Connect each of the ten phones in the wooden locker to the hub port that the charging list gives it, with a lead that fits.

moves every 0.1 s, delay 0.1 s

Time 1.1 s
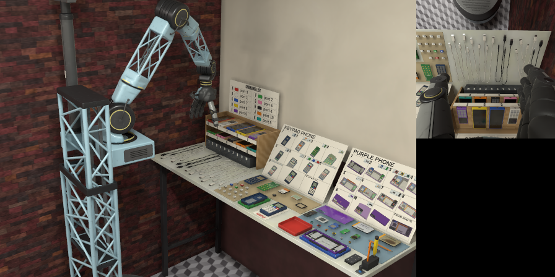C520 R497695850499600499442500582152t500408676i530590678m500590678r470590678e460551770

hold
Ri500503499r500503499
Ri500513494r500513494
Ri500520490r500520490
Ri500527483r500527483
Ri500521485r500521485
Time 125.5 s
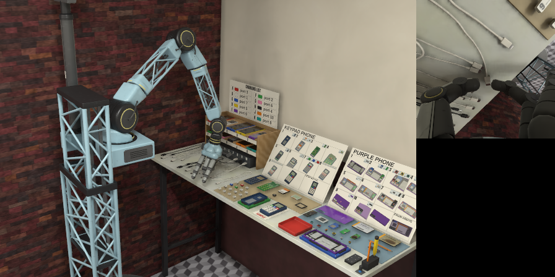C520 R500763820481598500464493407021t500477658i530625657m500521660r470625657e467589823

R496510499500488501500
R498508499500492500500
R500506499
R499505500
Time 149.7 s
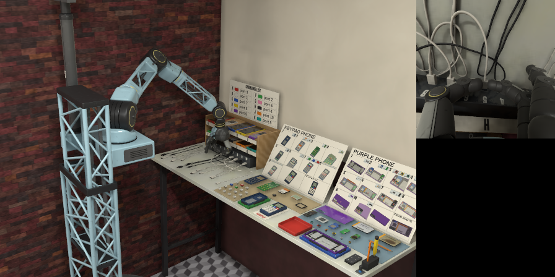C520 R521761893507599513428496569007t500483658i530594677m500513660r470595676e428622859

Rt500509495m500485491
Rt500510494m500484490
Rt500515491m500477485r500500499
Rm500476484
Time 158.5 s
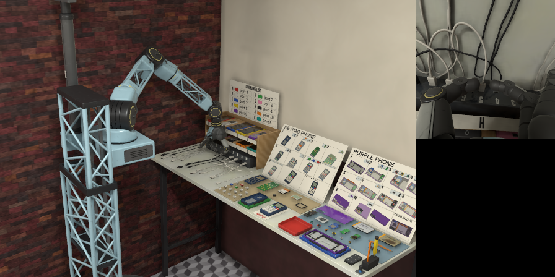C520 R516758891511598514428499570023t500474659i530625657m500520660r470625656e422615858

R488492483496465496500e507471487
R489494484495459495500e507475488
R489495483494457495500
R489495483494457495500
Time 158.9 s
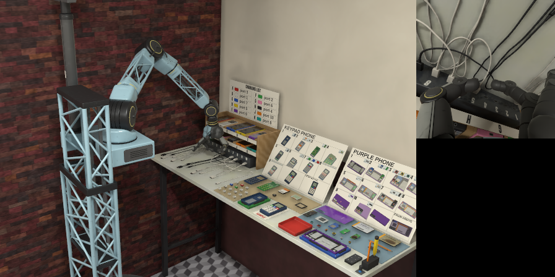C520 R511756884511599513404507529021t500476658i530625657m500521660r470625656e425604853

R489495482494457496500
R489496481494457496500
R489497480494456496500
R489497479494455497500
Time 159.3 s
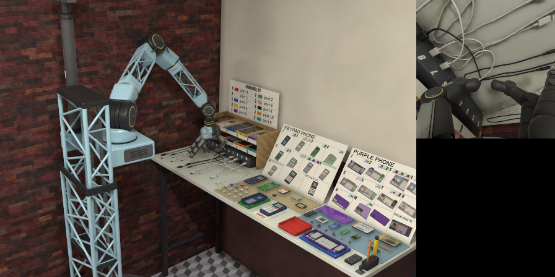C520 R506754877509599511406513468020t500477658i530625657m500521660r470625656e429596847

R489498478494453497500
R488498477493453498500
R486499476493453499500
R486500475493453499500
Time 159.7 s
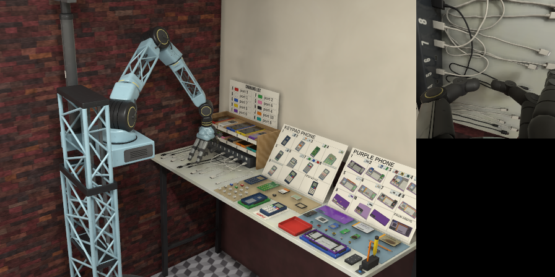C520 R502753869507599509439511422020t500477658i530625657m500521660r470625656e433590842

R487501472493452500500e518485483
R486502471492452502500e517488485
R484503468491453504500
R483505468491456505500e507497494
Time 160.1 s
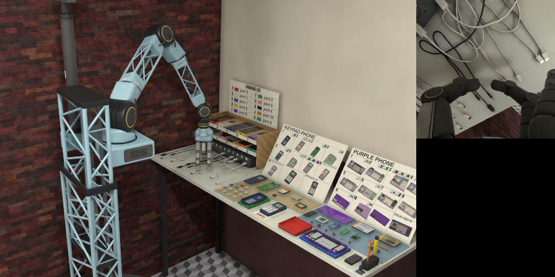C520 R496754858504600502501502400020t500477658i530625657m500521660r470625657e440584836

R484507468491461507500e496504505
R484510470491467508500e487513515
R484513474490474509500e487519520
R487514479491482508500e489520519
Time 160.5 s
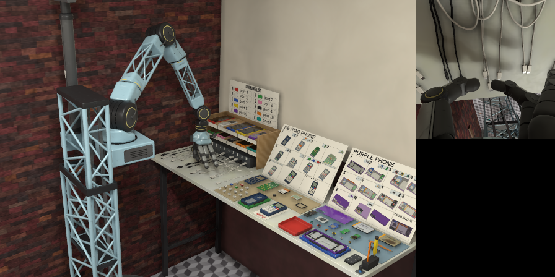C520 R488757844496599489558494419020t500477658i530625657m500521660r470625657e439587838

R493511487e491516515
R496508493e493510509
R497503497
R498502498500500500500
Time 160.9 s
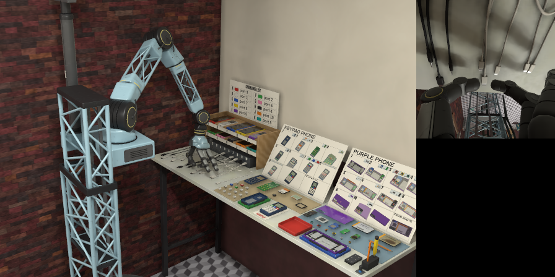C520 R485761840492598482567492427020t500477658i530625657m500521660r470625657e436591842

hold
R500501500
hold
hold
hold
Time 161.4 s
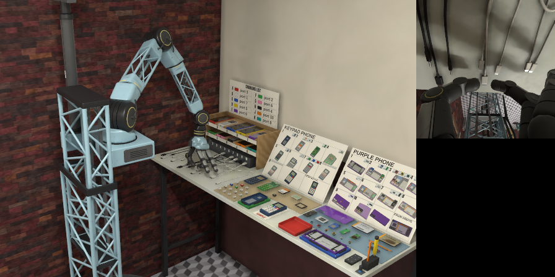C520 R485761839492598482568492427020t500477658i530625657m500521660r470625657e437591842

R498507498
R497513497
R498516497
R500512499
R500507499
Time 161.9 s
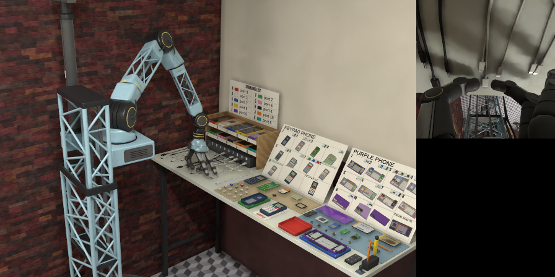C520 R484766839492598482568492427020t500477658i530625657m500521660r470625657e439595844

R500504499t500502500m500498500
Rt500505500m500495500
Rt500505500
Rt500504500m500495500
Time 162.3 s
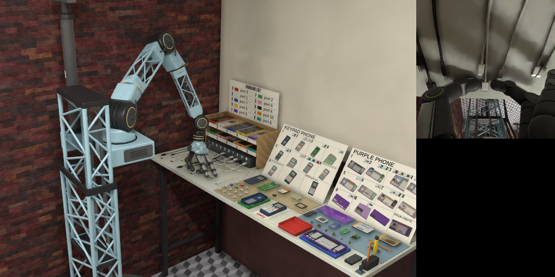C520 R484768838492598482568492427015t500479658i530625657m500518660r470625657e439595844

Rt500504500m500495500
Rm500495500
Rt500499500m500499500
Rt500502498i500497502m500495497r500497502
Ri500495504r500494505
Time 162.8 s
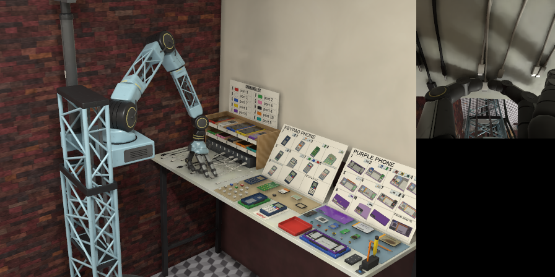C520 R484767838492598482568492427008t500482659i530625657m500514661r470625657e439595844

Rt500503498i500493505m500495498r500493506
Rt500503498i500495504
Rt500504498i500495504m500494497r500494505
Ri500496504m500493497r500494504
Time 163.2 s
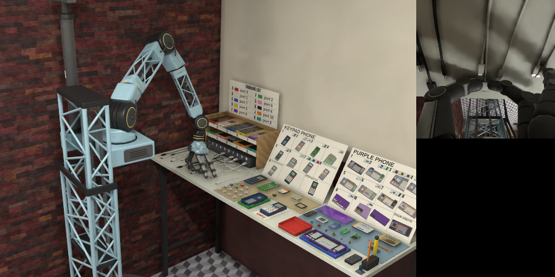C520 R484767838492598482568492427007t500482658i530618662m500513660r470618663e439595844

Rt500505497i500494504m500492496r500495504
Ri500492506m500491496r500495503
R499501500501500500500t500506497m500490495r500495503
Rt500507497i500492505
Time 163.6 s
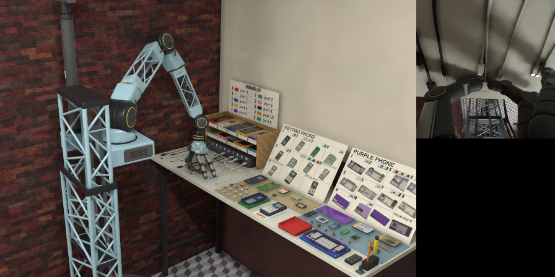C520 R484767838492598482568492427007t500482658i530616664m500513660r470611668e439595844

Rt500507496i500492505m500489494r500495503
Rt500508496i500492505m500488494r500495503
Ri500492505m500487493r500494503
R500501500
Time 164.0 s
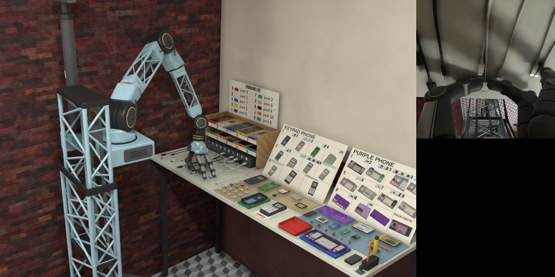C520 R484767838493598483567492427007t500482658i530615664m500513660r470606671e439595844

R500500500500500501500t500509495i500492505m500486492r500496502
R500499500500500500500i500492505m500485491r500496502
R499496500t500510494i500492505r500495503
R500493500501500501500i500492505
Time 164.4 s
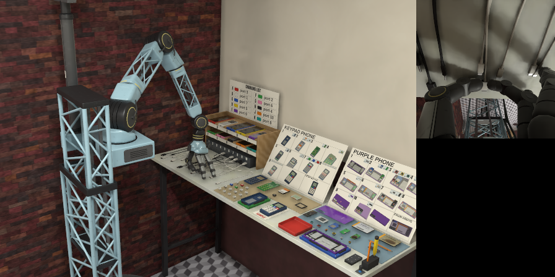C520 R484767838494598482567491427007t500482658i530612666m500513660r470600674e437595844

R502483500505506504500i500492505r500497502
R505473502510514508500i500493504r500497501
R510467505512528508500i500493504
R512469509511541505500i500493504
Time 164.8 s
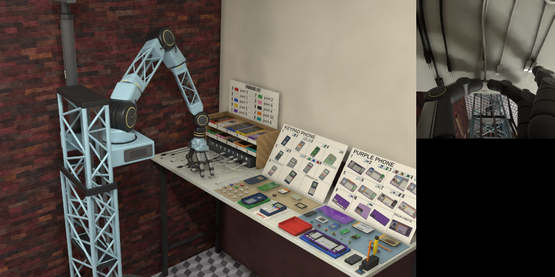C520 R485759839487599492558501419007t500482658i530602672m500513660r470595676e446585834

R511477515507549502500i500494503
R511484516503551500500
R511490514500551500500
R511493514498551500500
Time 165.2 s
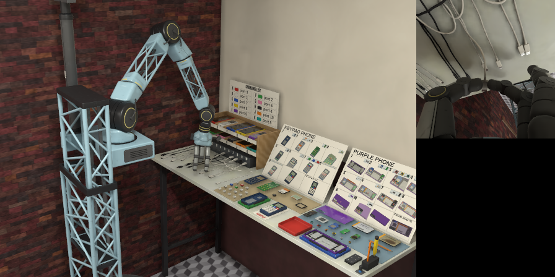C520 R489751845486599509495509401007t500482658i530596675m500513660r470595676e446580829

R509495513498550500500
R509497513498549500500
R509498512499548501500
R509499512499547501500
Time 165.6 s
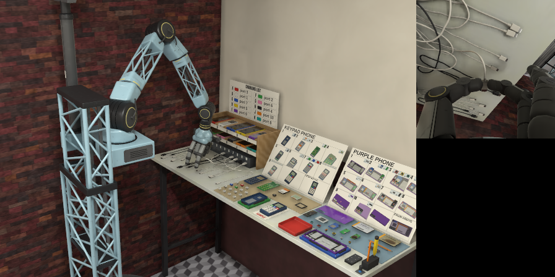C520 R493749850493599514438506421007t500482658i530596676m500513660r470595676e440581833

R509500512499546502500
R509501512500545503500
R509501512501544503500
R510501511501543503500
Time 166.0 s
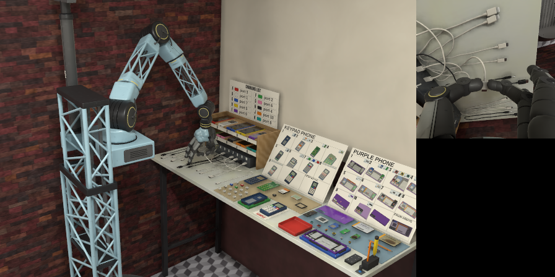C520 R498749855500599515402502482007t500482658i530596676m500513660r470595676e432586840

R509501512501543504500
R509502512501543505500
R510503513501542505500
R515505518501537504500e488524518
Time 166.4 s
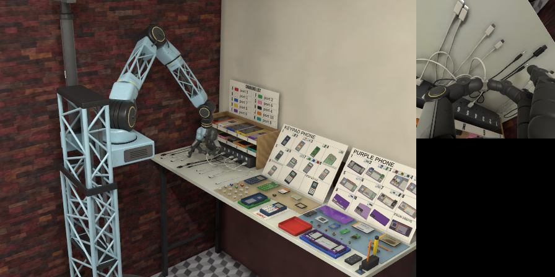C520 R502750860503599516409496541007t500482658i530596676m500513660r470595676e428591845

R523510529501528503500e495533521
R531515538501517502500e505538521
R536518540e515539517
R533519535
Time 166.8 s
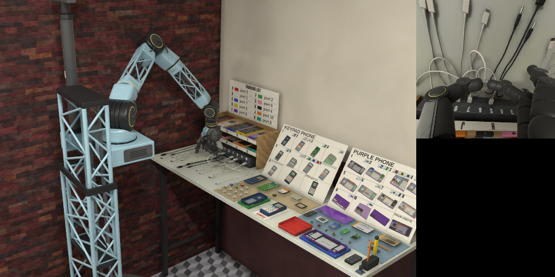C520 R512754872504599515429492570007t500482658i530596676m500513660r470595676e428605853

R528519528
R522515520501500499500
R515508512
R509502506
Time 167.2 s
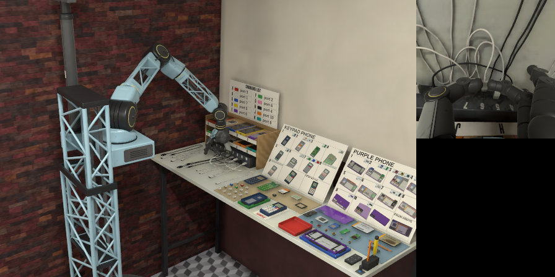C520 R522761882504599515429493570007t500482658i530596676m500513660r470595676e434616856

R505499503
R503500502
hold
hold
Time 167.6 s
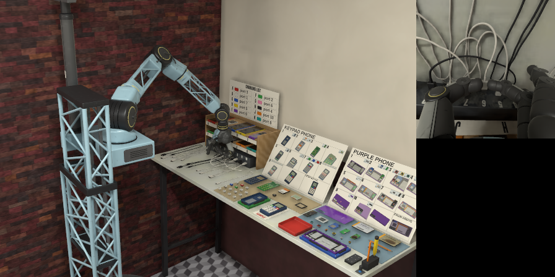C520 R524761883505599516429492570007t500482658i530596676m500513660r470595676e435617856

R500499500
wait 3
R503501502499499499500
R505502504i500499501m500484490
R505502505499499499500
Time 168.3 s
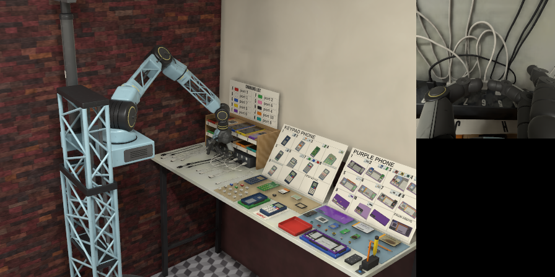C520 R525761884506599515428493569007t500482658i530596676m500513660r470595676e435618856

R504501503
R503500501
R503499500t500509495i500499500m500486492
Rt500506497m500490495r500499501
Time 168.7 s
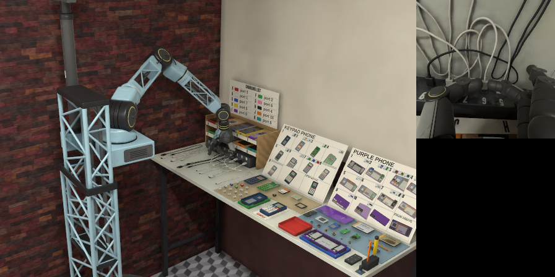C520 R527761885506599515428494569007t500482658i530595676m500513660r470595676e435619857

R502500500t500505497m500492496
R501500501t500506497m500490495
R501500502t500505497m500491495
Rt500506496i500501500m500489494r500501500
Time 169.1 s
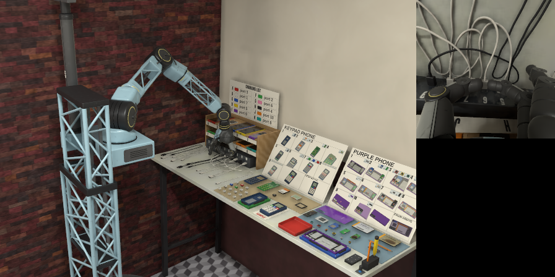C520 R527761885506599515428494569007t500482658i530594676m500513660r470594677e435619857

Rt500507496m500488493
Rt500508495m500486492
Rt500509494m500485491
Rt500510494m500483490r500500499
R501500501t500514491m500478485r500501499
Rt500515491m500476485r500500499
R502500502t500516490m500476484
hold
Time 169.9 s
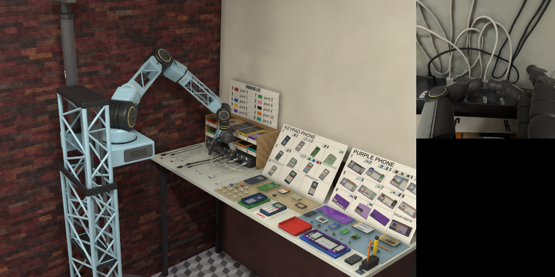C520 R527761885506599515428494569007t500482658i530595676m500513660r470595676e435619857

R503500503
R504500503
R504500504
R504501504
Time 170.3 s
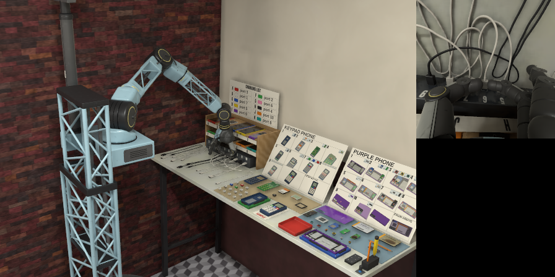C520 R527761886506599514428494569007t500483659i530595676m500513660r470594676e435620857

R504501504
hold
hold
hold
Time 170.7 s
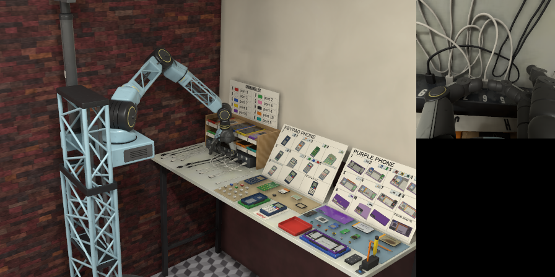C520 R528761886506599514428494569007t500483658i530595676m500513660r470595676e436620857

hold
hold
R501500503500500500500
R499500503t500511493m500482489
Rt500504498m500493497
